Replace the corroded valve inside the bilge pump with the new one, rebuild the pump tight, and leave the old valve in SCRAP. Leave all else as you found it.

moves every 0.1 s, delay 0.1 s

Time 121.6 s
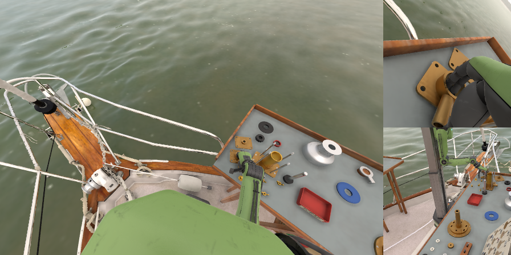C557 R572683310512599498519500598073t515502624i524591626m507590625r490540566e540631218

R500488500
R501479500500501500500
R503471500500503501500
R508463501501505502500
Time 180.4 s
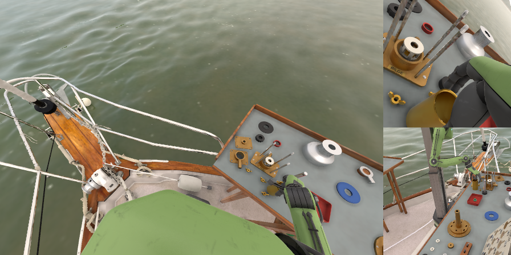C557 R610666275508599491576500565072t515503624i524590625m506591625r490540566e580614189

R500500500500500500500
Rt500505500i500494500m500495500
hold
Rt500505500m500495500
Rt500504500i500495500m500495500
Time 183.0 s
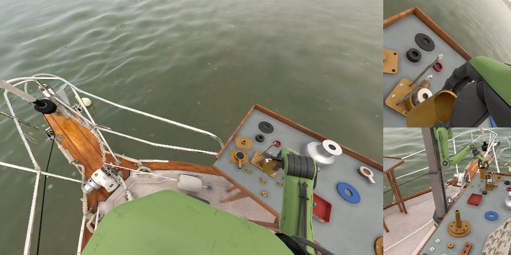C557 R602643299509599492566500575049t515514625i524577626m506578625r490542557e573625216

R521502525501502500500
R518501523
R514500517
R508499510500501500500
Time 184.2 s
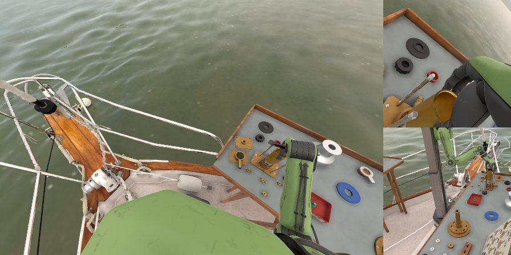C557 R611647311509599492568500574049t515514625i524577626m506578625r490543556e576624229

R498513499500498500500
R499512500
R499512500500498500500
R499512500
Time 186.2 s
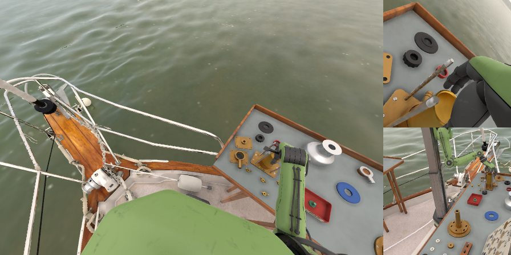C557 R611657311509599493565500576072t515503625i524590626m506590626r490540561e573625226

Rr500500504
hold
R500495500
R500488500500501500500
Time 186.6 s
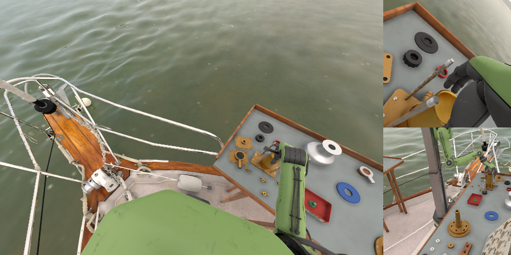C557 R611657311508599493565500576073t515503625i524591626m506591626r490540566e573625226

R498478498501501499500
R495470496501500498500
R489466493502498497500
R481467491502495497500
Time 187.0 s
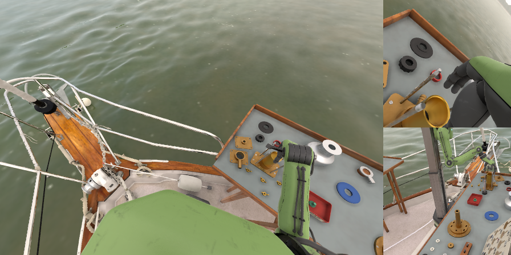C557 R610646310511599494565498576073t515503625i524591626m506591626r490540566e575625226

R472473493502491498500
R465480498502488499500
R463492503501487500500
R466504505500487501500
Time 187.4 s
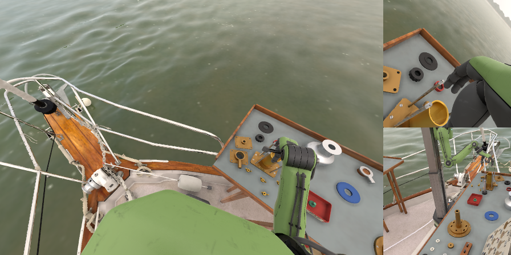C557 R598636308514599499554493584073t515503625i524591626m506591626r490540566e571626225

R469519505499488502500
R470533504498488502500
R471542503497488502500
R473546502497489501500
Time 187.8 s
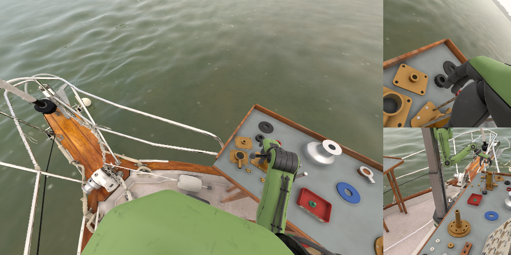C557 R585646310512599499537496593073t515503625i524591626m506591626r490540566e557630224

R475545501498490501500
R478541501499491500500
R482534500499493500500
R487524500499495500500
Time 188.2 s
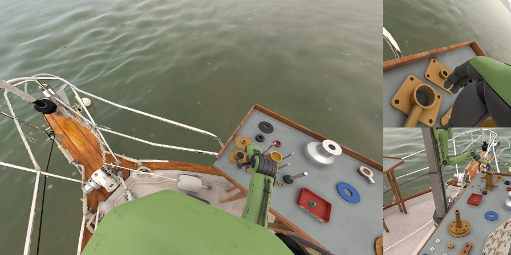C557 R575664310512599498523499597073t515503625i524591626m506591626r490540566e545631219

R492514500499497500500
R497506501500499500500
hold
hold
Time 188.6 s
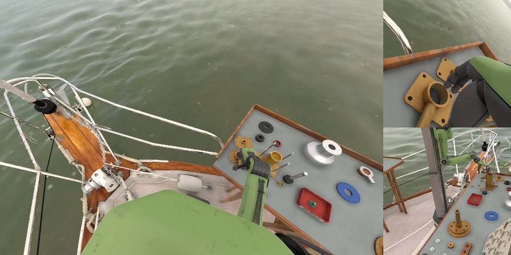C557 R572670310512599498520500598073t515503625i524591626m506591626r490540566e541631219

hold
R500508500
R500518500
R500525500
R500526500
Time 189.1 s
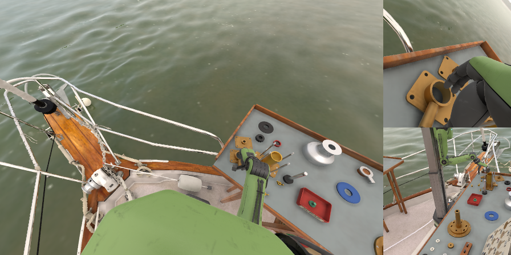C557 R572673310511599498520500598073t515503625i524591626m506591626r490540566e541631218

R500521500
R499515500
R499508500
hold
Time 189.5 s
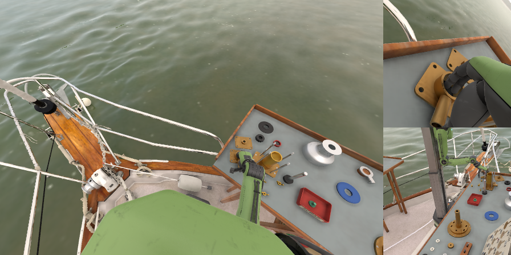C557 R572682310511599498520500598073t515503625i524591626m506591626r490540566e540631218

hold
hold
Rt500503500i500497500m500495500
hold
Rt500503500m500495500
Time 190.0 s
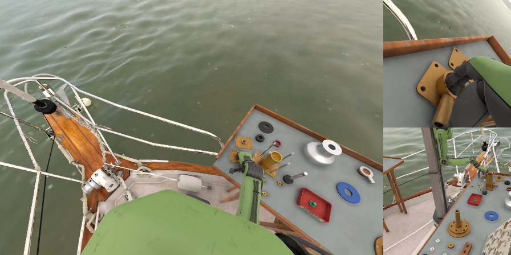C557 R572683310511599498520500598070t515504625i524590626m506588626r490540566e540631218

Rt500503500i500497500m500495500
Rt500503500m500495500
Rt500503500i500497500m500495500
Rt500503500i500497500m500495500
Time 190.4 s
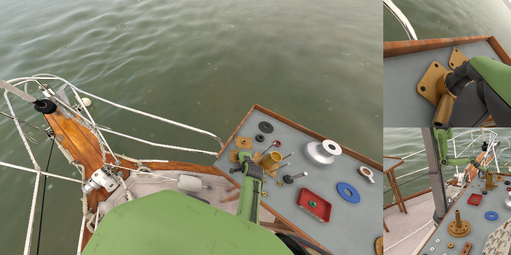C557 R572683310511599498520500598062t515507625i524586626m506582626r490540566e540631218

Rt500503500i500497500m500494500
Rt500503500i500497500m500494500
Rt500504500i500496500m500499500
Rt500504500i500496500
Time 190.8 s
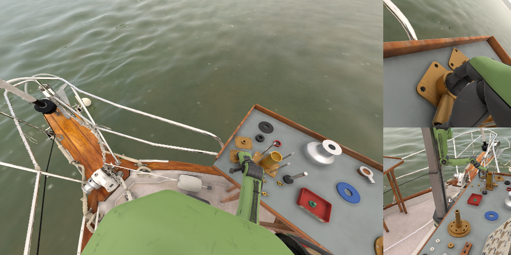C557 R572683310511599498520500598055t515510625i524583626m506577626r490540566e540631218

R500500499t500504499i500496499m500500499
Rt500504500i500495500
Rt500504500i500499500
Rt500510499i499495499m500494498r500500499
Rt501521496i499489498m500488497r500500497
Rt502530493i499484497m499484496
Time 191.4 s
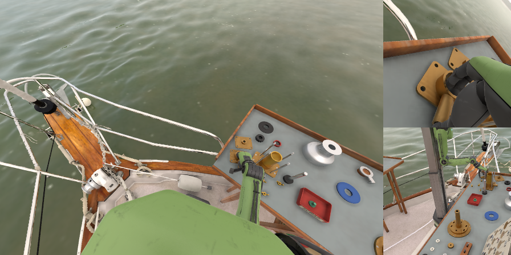C557 R572683310511599498520500598049t515515625i524579626m507578625r490540566e540631218

Rr500500497
Rt502530493i499484498m499483496r500500497
Rt502530492
R500495500r500500497
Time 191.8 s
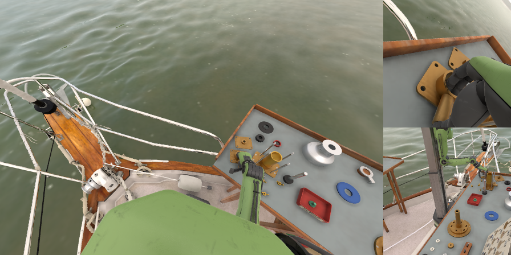C557 R572683310511599498520500598046t515516624i523577625m507577625r490540562e540631218

R500488500
R500476501r500501497
R501463501
R501451501
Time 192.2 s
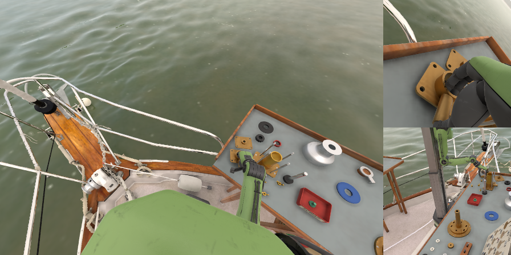C557 R572679310511599497520501598045t515517624i523577626m507577626r490540559e540631218

R502444501501500499500i499484497m498482494r500501498
R503441501501501499500
R504442500501502499500
R507444499502503499500r500502499
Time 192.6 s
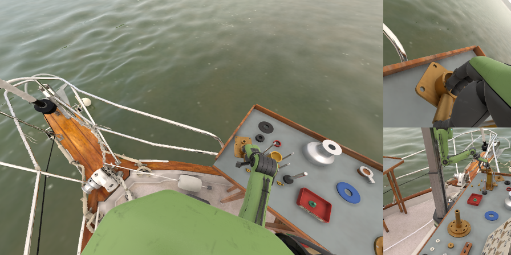C557 R573657310512599497521500598045t515517624i523577626m507577626r490542556e543631222

R510448497502505499500
R516456495502508499500
R524467494501511498500
R532478492500514498500
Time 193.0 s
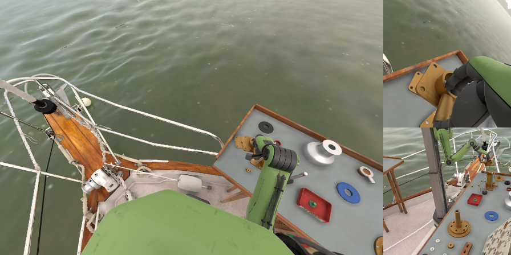C557 R578636309513599499528498596045t515517624i523577626m507577626r490544555e551631229

R538486490499516498500
R539491489499517498500
R537495490500516498500
R530499491500514498500
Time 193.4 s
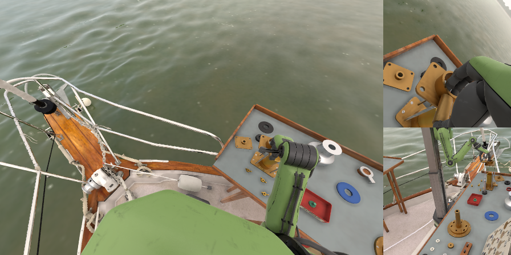C557 R592629305514599494549498587045t515517624i523577626m507577626r490544555e567627229

R522503493501511499500
R513508495501507500500
R506511497501504500500
R503509498
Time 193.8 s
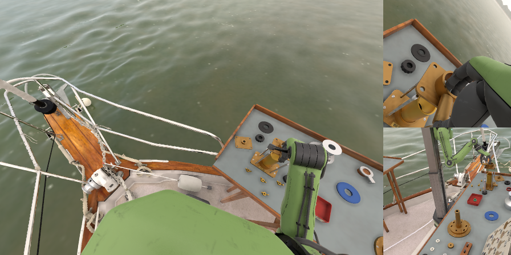C557 R602632302514599492563498578045t515517624i523577626m507577626r490544555e575624226

R501503499
hold
hold
hold
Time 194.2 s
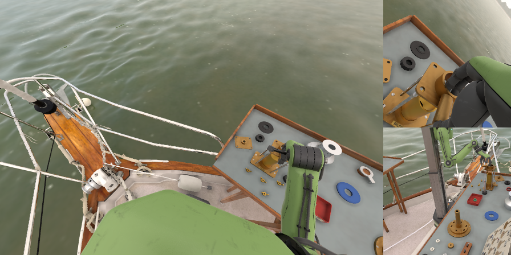C557 R603634302513599492564498577045t515517624i523577626m507577626r490544555e575624223

hold
hold
hold
R499497499
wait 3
R500500499502500499500
R500503498504501499500
R500504498504501499500
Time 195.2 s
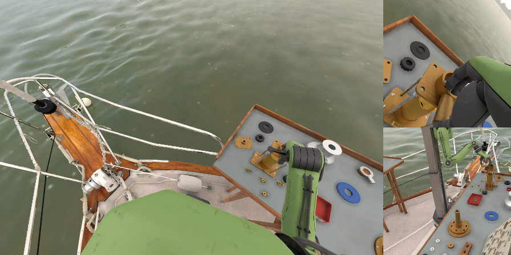C557 R603635301513599493564497577045t515517624i523577626m507577626r490544555e575624223

R500505498503500499500
R500505499502500500500
R500505500
hold
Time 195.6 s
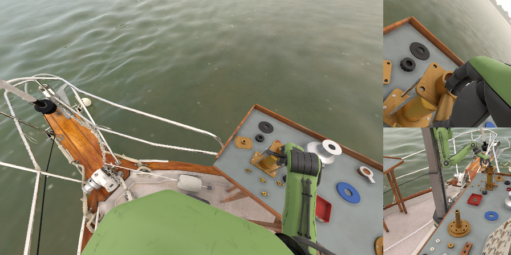C557 R603638301513599496564494576045t515517624i523577626m507577626r490544555e575625219

hold
hold
R500506499501500500500t502529493i500485497
R500514499
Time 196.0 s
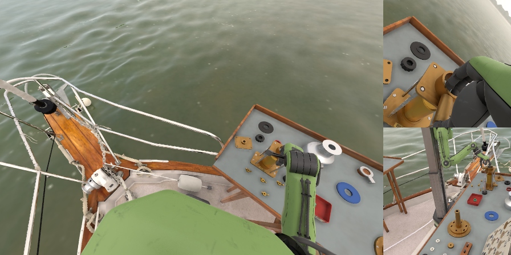C557 R603639301513599496564494577045t515517624i523577626m507577626r490544555e575625218

R500518499501500501500
R500517499501500501500
R500513499
R500509500
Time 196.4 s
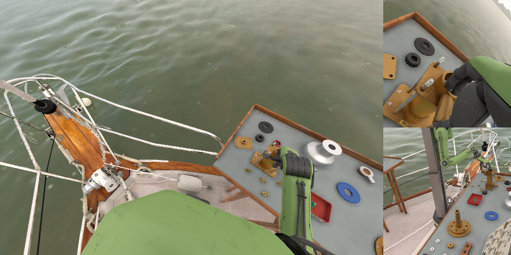C557 R603647301511599497564496577045t515517624i523577626m507577626r490544555e573625215

R500504500
hold
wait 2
R500500499500501500500t501523495i500489498m499487496
Rt500508499i500496500m499495499
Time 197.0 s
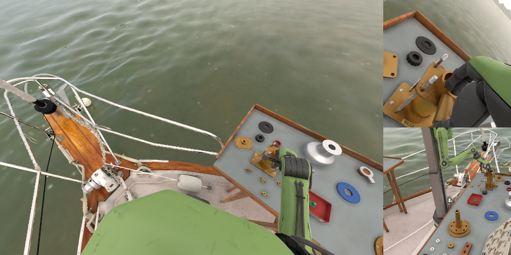C557 R604649301510599497564496577045t515516624i523577626m507577626r490544555e572625214

R500500499500500500500t500499500i500501500m500501500
Rt500498500i500502500m500502500
Rt500497500i500503500m500503500
Rt500496500i500504500m500504500
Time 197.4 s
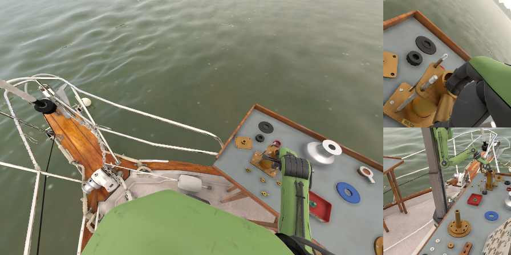C557 R604649301510599497564496577049t515514624i523579626m507579626r490544555e572625214

Rt500489500i500512500m500511500r500498504
Rt500489500m499512499r500497506
Rt500492500m499508499r500498507
Ri501502500r500499506
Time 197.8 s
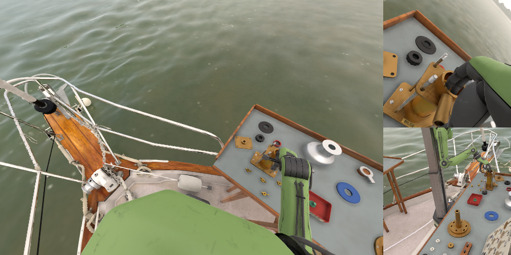C557 R604649301510599497564496576068t515505624i523589626m507589626r490542559e572625214

Rm500499500r500499505
R499499500t501500500
hold
hold
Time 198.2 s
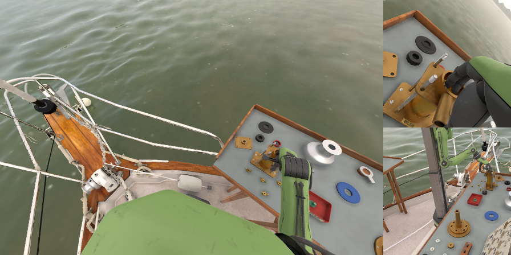C557 R604649301510599497564496576074t515502624i524591626m506591625r490540565e572625214

Rt500501500
hold
R500498501
R500491501500501500500
R500483500500503500500
R502479498501505500500
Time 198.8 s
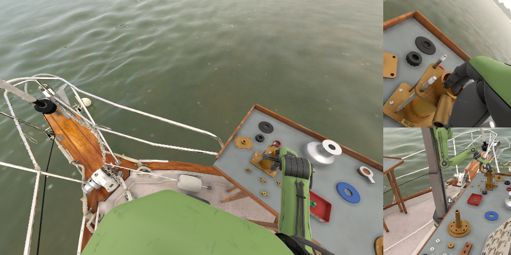C557 R604649301510599497564496576073t515503624i524591626m506590625r490540566e572625215

R506478497503507500500
R513479494504510499500
R519482491504512499500
R526488488503514498500
